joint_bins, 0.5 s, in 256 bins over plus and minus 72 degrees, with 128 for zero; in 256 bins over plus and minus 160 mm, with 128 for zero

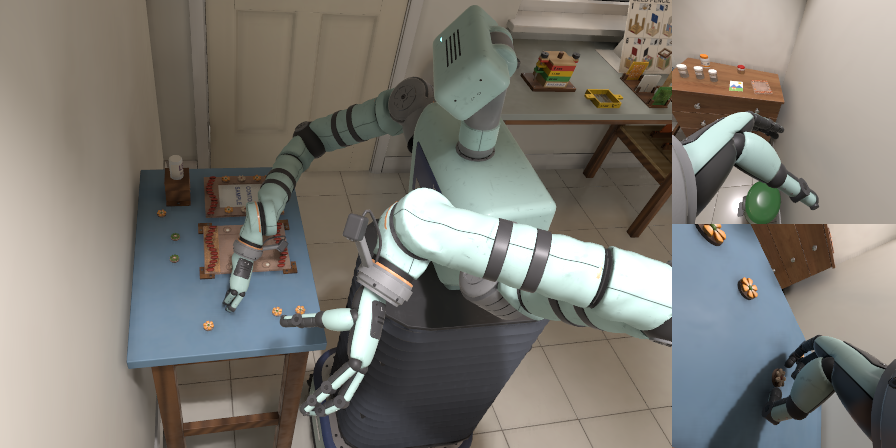R joints 47 37 -58 102 54 -56 -2, 485 -33 2, 37 -7 -93, 20 98 1, 21, tips 14 16 90, 14 63 92, 5 37 62. L joints 41 139 -8 127 -116 88 -40, 425 412 478, 83 -2 -55, 16 -95 28, 81, tips 13 10 103, 18 -89 104, 3 -89 105. Torso joints 215. Base. Camera 512 722 1023, -22 -67 -71, -98 17 13

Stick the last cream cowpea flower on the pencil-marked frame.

128 128 128 127 127 129 127 45 128 132 128 128 124 128 128 128 128 128 128 128 128 128 128 128 255 128 128 128 128 128 128 128 128 128 128 128 128 128
